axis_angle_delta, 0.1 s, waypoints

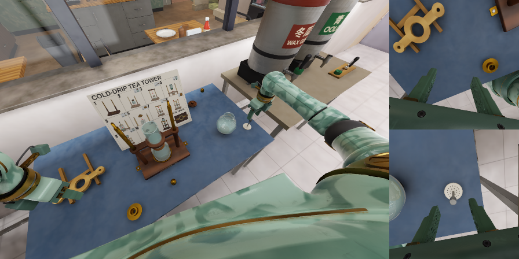R 464 -470 104, 1 0 -100, 21 -98 0, 50. L 318 320 204, 0 1 -100, -46 -89 -1, 60. Base. Camera 136 -23 636, 53 -18 -83, -33 -95 0

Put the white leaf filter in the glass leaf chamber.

right position: -0.1 0.2 -0.3; rotation: -0.68 -0.49 0.55 1.1
left position: 0.0 0.0 0.0; rotation: -0.52 -0.84 -0.12 0.7
base: 0.1 0.0 0.0
